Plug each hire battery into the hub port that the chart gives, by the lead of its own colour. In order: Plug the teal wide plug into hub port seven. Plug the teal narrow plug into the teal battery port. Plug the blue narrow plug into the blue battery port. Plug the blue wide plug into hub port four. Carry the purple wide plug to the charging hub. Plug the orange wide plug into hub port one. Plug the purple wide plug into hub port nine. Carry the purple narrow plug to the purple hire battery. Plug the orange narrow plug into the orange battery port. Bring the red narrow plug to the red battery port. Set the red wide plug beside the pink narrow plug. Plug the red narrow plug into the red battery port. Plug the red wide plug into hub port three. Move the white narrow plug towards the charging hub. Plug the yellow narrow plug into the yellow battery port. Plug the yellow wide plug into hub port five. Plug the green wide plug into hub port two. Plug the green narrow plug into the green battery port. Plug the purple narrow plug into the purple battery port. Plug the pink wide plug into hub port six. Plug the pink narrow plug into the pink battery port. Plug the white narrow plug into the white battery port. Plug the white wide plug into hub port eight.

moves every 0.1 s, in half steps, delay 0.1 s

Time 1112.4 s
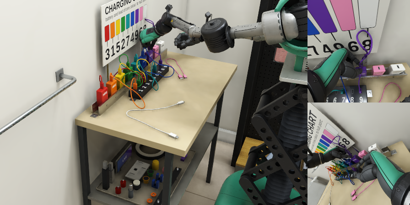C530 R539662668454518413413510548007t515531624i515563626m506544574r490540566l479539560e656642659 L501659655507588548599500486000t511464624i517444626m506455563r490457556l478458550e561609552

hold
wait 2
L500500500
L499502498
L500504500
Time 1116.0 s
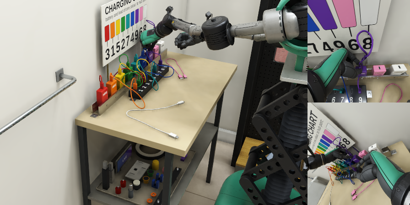C530 R540661667454518413413509548007t515531624i515563626m506544574r490540566l479539560e656642659 L501661655504587549599502488000t510464624i517445626m506455563r490457556l478458550e560607552

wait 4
L497520497499498498500t509462482i506536479
L496522495i507536478
L495524498497496499500t510462481
L496524502t510461481i507536479
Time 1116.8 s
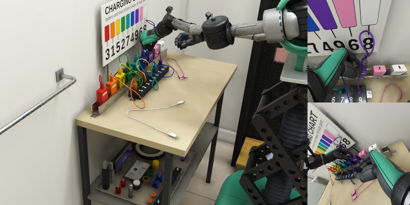C530 R540661667454518413413509548007t515531624i515563626m506544574r490540566l479539560e656642659 L501661654504587549599501489000t510465624i517445626m506455563r490457556l478458550e560606553

L497524499
L498524495
hold
L497524497
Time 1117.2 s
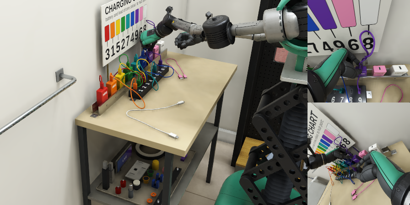C530 R540661667454518413413509548007t515531624i515563626m506544574r490540566l479539560e656642659 L501661655503588548600502490000t508465624i517446626m506455563r490457556l478458550e561606554

L497524497499498498500
hold
hold
hold
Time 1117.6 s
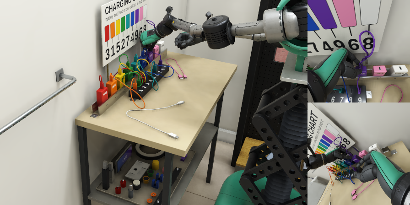C530 R540661667454518413413509548007t515531624i515563626m506544574r490540566l479539560e656642659 L501661655503587549600501491000t508465624i517446626m506455563r490457556l478458550e561606554

hold
L497518497t510464484i506531483
L499512498t510467486i505528485
L499508498t510470488i505527487
L499504498t509471489i504525488
Lt509472490i504524489
